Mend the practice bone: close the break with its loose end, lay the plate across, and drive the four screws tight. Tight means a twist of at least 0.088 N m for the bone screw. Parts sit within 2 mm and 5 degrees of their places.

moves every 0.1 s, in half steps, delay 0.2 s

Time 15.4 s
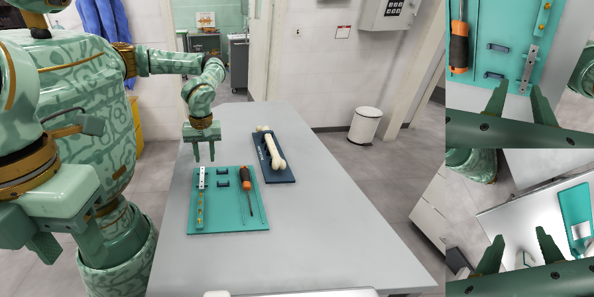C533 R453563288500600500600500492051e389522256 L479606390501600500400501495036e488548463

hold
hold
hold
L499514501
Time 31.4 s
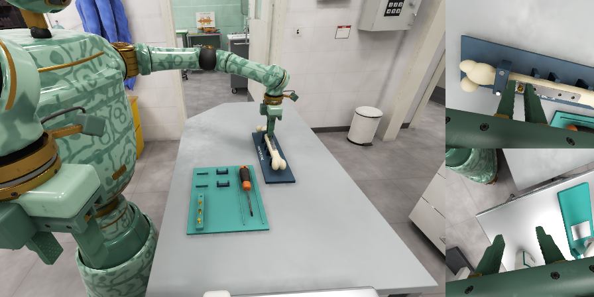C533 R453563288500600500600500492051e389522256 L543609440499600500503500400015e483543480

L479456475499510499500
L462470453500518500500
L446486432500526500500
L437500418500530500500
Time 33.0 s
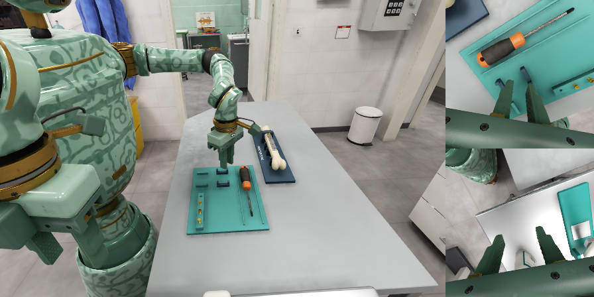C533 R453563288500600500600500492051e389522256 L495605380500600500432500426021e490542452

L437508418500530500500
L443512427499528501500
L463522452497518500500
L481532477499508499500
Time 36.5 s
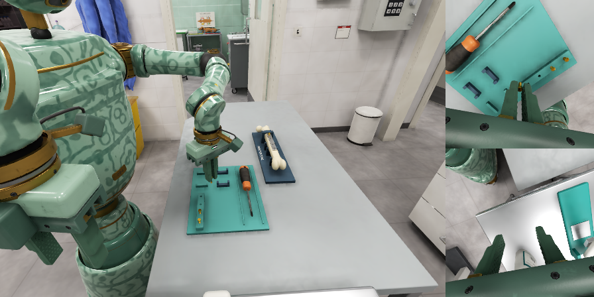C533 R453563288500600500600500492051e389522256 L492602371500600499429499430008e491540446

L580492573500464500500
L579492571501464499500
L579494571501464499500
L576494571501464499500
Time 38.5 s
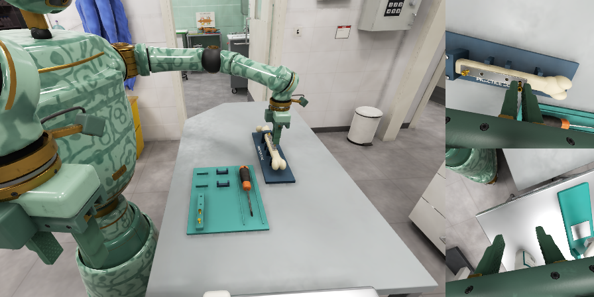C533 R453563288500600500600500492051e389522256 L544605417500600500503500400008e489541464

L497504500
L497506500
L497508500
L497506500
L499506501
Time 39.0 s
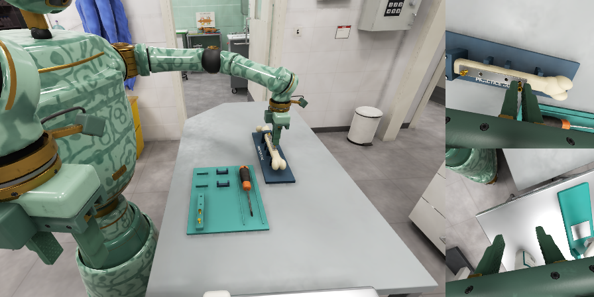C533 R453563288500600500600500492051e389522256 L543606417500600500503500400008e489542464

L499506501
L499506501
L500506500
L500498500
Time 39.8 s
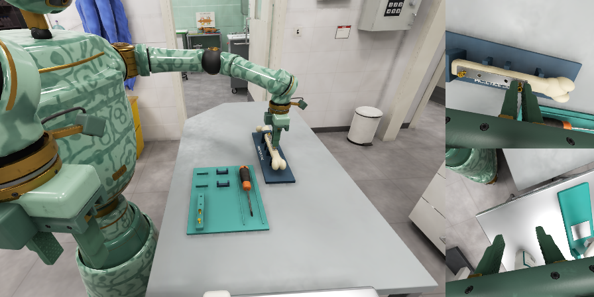C533 R453563288500600500600500492051e389522256 L543607417500600500503500400008e489542464

hold
hold
L499498501
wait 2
L499502501
L499504501
L497506500
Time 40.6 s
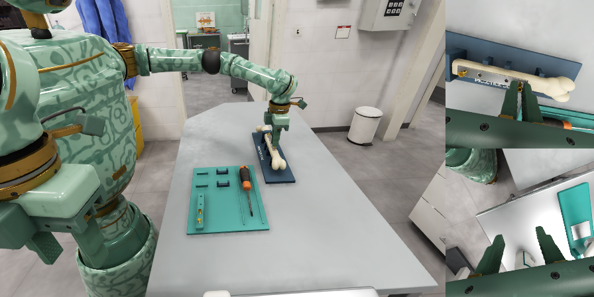C533 R453563288500600500600500492051e389522256 L543607417500600500503500400008e488542465

L500506500
L500506500
L499504501
hold
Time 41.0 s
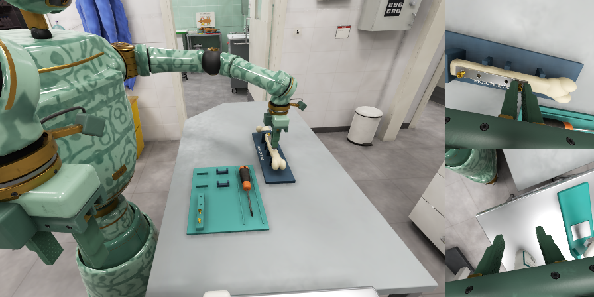C533 R453563288500600500600500492051e389522256 L543608417500600500503500400008e489543464

L499500501
hold
L500500500500500500507
hold
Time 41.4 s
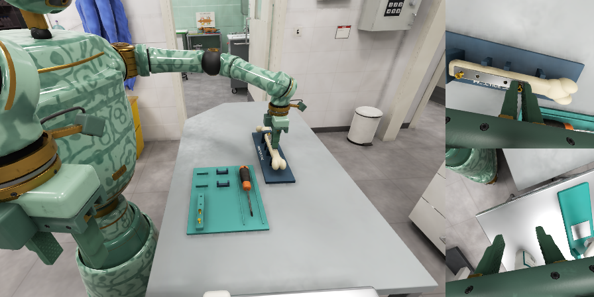C533 R453563288500600500600500492051e389522256 L543609417500600500503500400008e488543464

hold
hold
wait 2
L497478500
L493458496500502500506
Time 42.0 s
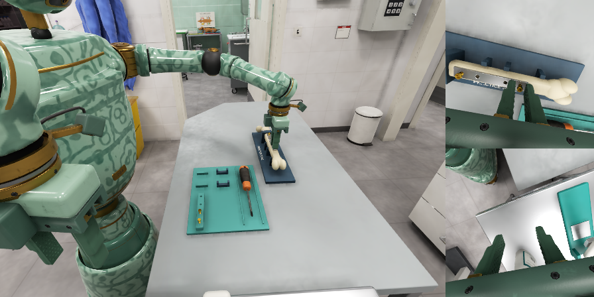C533 R453563288500600500600500492051e389522256 L543609417500600500503500400015e488543464

L477456478500510500500
L456470456500520500500
L439488437500528500500
L428500424500532500500
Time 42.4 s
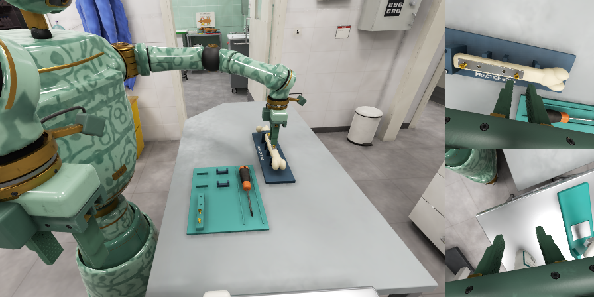C533 R453563288500600500600500492051e389522256 L538601412500600500495500400021e488539465

L424506420499536501500
L423506422499536501500
L423506422499536501500
L423506422500536500500
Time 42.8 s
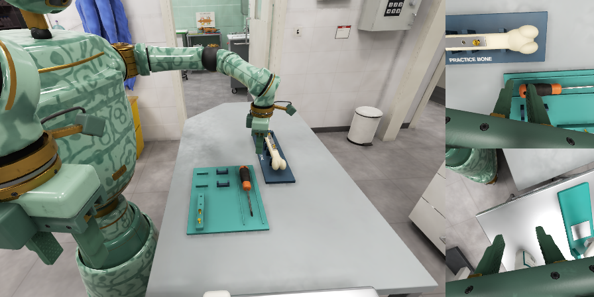C533 R453563288500600500600500492051e389522256 L523602396500600500470500405021e489540461

L424506420500536500500
L424506420500534500500
L424508420499534501500
L424506420499536501500
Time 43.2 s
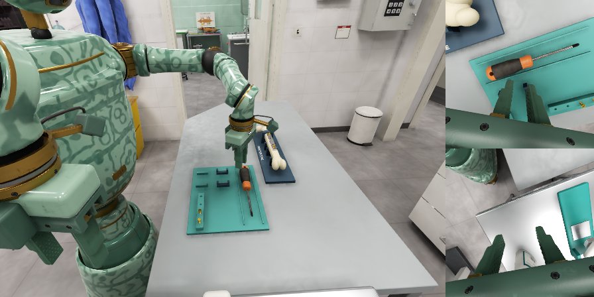C533 R453563288500600500600500492051e389522256 L506604379500600500446500416021e490541450

L424506420500536500500
L424508423500534500500
L427510426500532500500
L434512433499530501500
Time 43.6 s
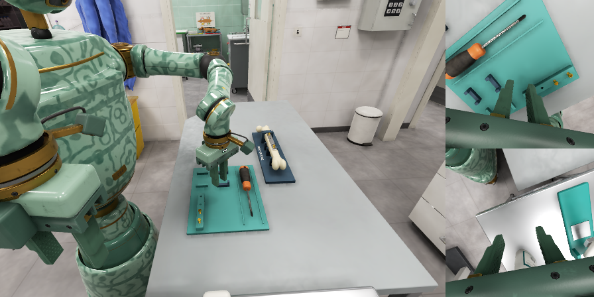C533 R453563288500600500600500492051e389522256 L489605362500600500426500433021e489542435

L458522455499522501500
L480530478
L494524495499502499500
L497508500
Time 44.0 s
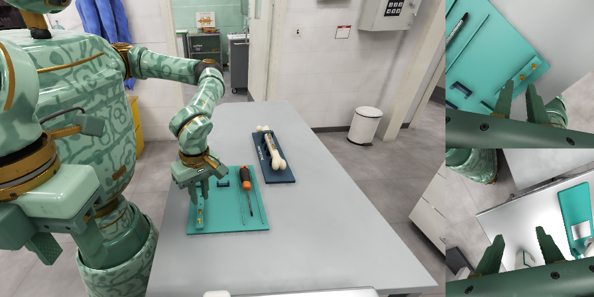C533 R453563288500600500600500492051e389522256 L479610351500600500416500445021e487546424

hold
hold
hold
L500508500
L499518501
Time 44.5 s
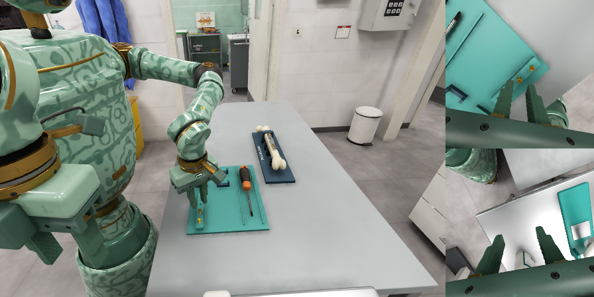C533 R453563288500600500600500492051e389522256 L479611351500600500416500445021e486547424

L499524501
L501524501
L500524500
L499520501
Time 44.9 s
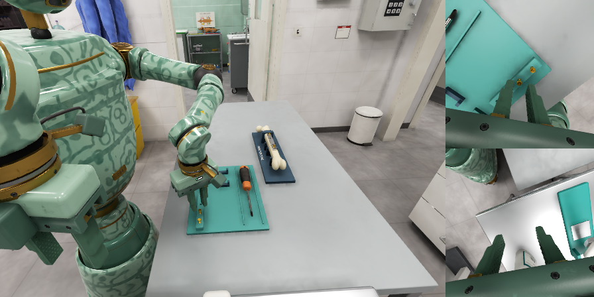C533 R453563288500600500600500492051e389522256 L479615351500600500416500445021e486550424

L499510501
hold
L500500500
L500500500500500500485
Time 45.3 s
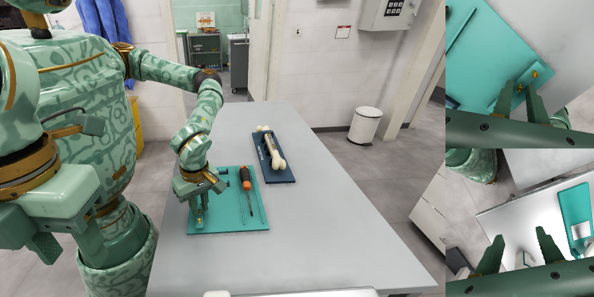C533 R453563288500600500600500492051e389522256 L479619351500600500416500445021e486552424

hold
hold
hold
hold
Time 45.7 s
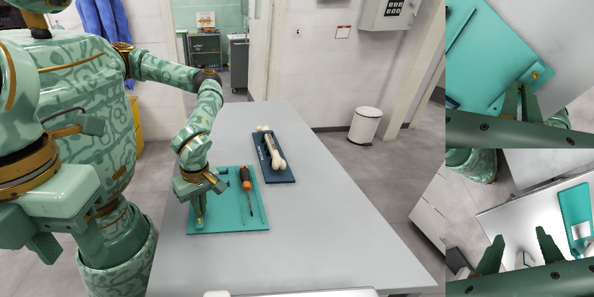C533 R453563288500600500600500492051e389522256 L479619351500600500416500445008e485552424

hold
L499488501
L499476501
L500464500
L500456500
L503448506
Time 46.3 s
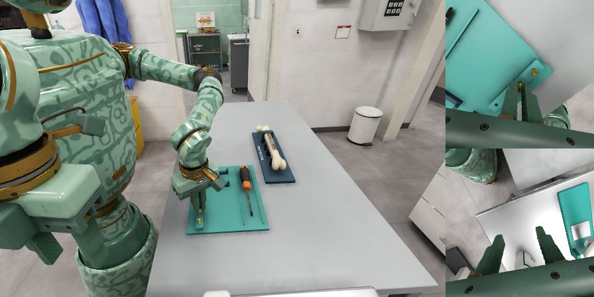C533 R453563288500600500600500492051e389522256 L479614351500600499416500445008e486549424

L510444515500496500500
L530456542500486500500
L550476569501476501500
L562488583501470501500
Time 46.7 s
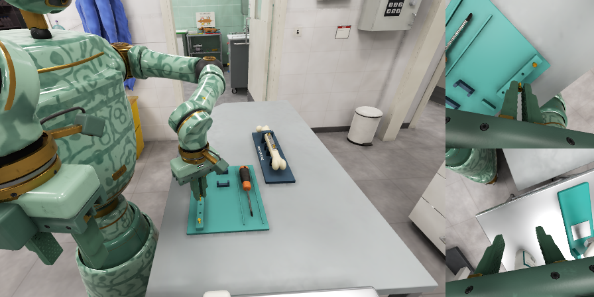C533 R453563288500600500600500492051e389522256 L482604355500600499419500441008e488542429

L565492589500468500500
L564494590500468500500e504500586
L566494590500468500500
L566496590501470501500
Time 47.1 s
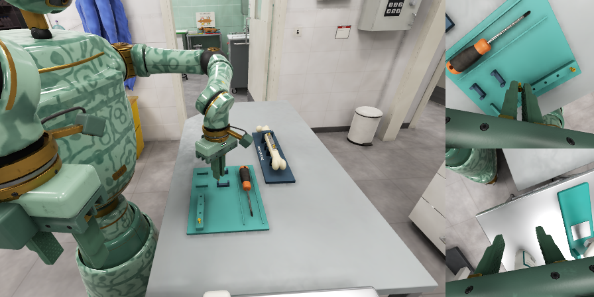C533 R453563288500600500600500492051e389522256 L496602374500600499435499424008e491540447

L565494589501468501500
L565494589501468499500
L566494590501468499500
L566494590500468500500
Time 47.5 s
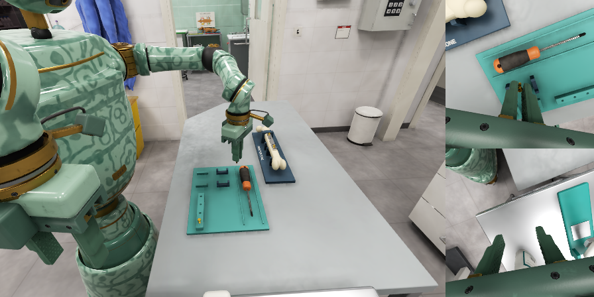C533 R453563288500600500600500492051e389522256 L511601393500600499454499411008e489539463

L566494587500470500500
L566494587501470499500
L565494589501468499500
L566492590500468500500
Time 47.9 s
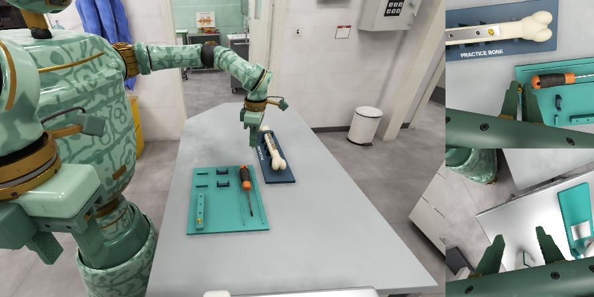C533 R453563288500600500600500492051e389522256 L526600412500600499476499403008e486538473

L565494586500470500500
L553504569501474499500
L538514553501480499500
L524524530
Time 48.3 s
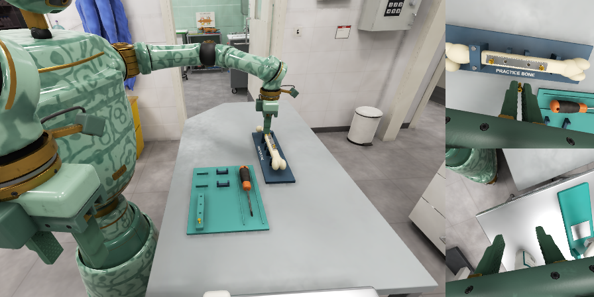C533 R453563288500600500600500492051e389522256 L540600429499600499498499400008e484538478

L510530512501496499500
L501520501
hold
hold
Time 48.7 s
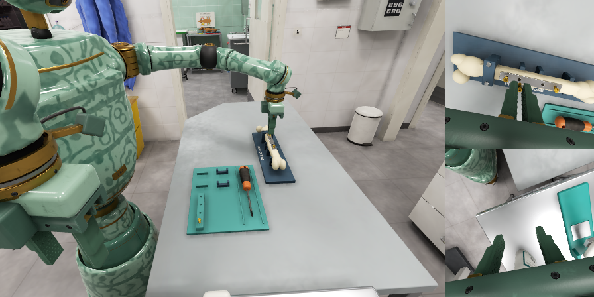C533 R453563288500600500600500492051e389522256 L543605434500600500503500400008e485541477

hold
hold
L501500501
L501504501
L501506501
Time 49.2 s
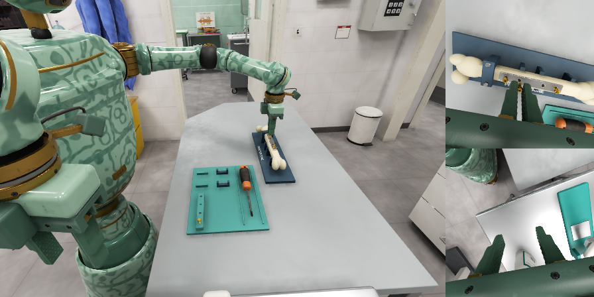C533 R453563288500600500600500492051e389522256 L543605434500600500503500400008e484541477

L501506501
L500506500
L499506501
L499506501
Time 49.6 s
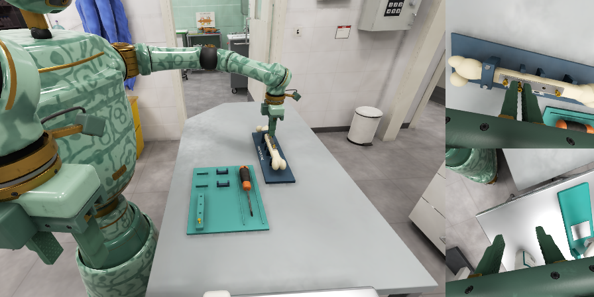C533 R453563288500600500600500492051e389522256 L543606434500600500503500400008e485542477

L499506501
L499506499
L499508499
L500506500
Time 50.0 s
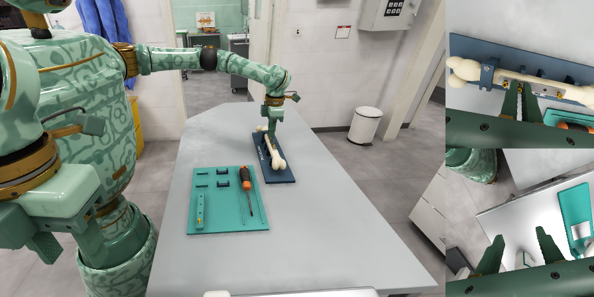C533 R453563288500600500600500492051e389522256 L543608434500600500503500400008e485543477

hold
L500498500
hold
hold
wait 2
